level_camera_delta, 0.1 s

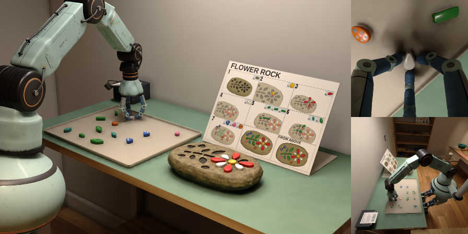R -173 731 1983, 0 100 0, 62 0 79, 28, tips 0 -22 147, 19 11 146, -19 11 146. Base. Camera 753, 0 35 94, 100 0 0

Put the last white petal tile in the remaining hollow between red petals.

R500500500500500500491t500505500i497498500m504497500 B500500500
